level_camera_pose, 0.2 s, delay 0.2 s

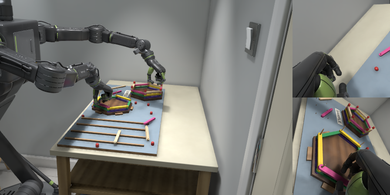R -198 502 1273, 0 100 0, 61 0 80, 9, tips 18 29 106, 19 63 108, 7 44 68, -10 41 60, -21 41 55. L 70 418 1374, -5 99 -10, -88 0 47, 8, tips 17 -30 107, 18 -64 108, 6 -44 74, -10 -40 66, -21 -39 60. Base. Camera 557, 2 34 94, 100 -5 0
R450626568500600500561500580009t500500500i500500500m500500500r500500500l500500500 L517605593495599490412500547008t500500500i500500500m500500500r500500500l500500500 B500500500

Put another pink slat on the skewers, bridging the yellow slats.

R450615568500600499561500580009t500501500i499501500m500500506r500500503l501498504 Lm501500500l499500499
